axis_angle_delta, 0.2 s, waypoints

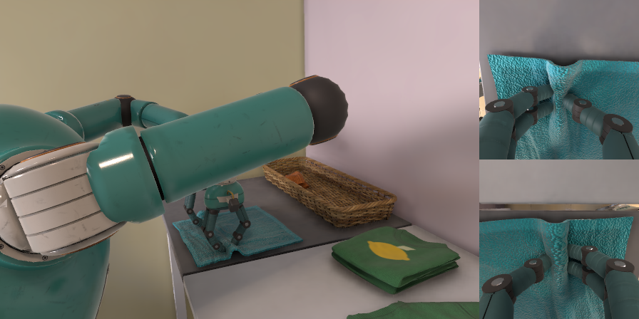R 416 13 799, 0 0 -100, -98 20 0, 14, tips 0 -16 145, 12 15 146, -12 16 146. L 439 164 799, 0 0 -100, 98 -21 0, 10, tips 0 13 146, 12 -14 146, -12 -14 146. Base. Camera 52 -648 1181, 51 82 -24, 84 -54 -6

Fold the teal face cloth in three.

right position: 0.0 0.0 -0.3; rotation: -0.41 0.90 -0.14 0.2; gripper: 0.6; thumb: 0.0 0.5 0.0; index: 0.0 -0.3 0.0; middle: 0.0 -0.4 0.0
left position: 0.0 0.0 -0.3; gripper: 0.1; thumb: 0.0 -0.6 0.0; index: 0.0 0.5 0.0; middle: 0.0 0.5 0.0
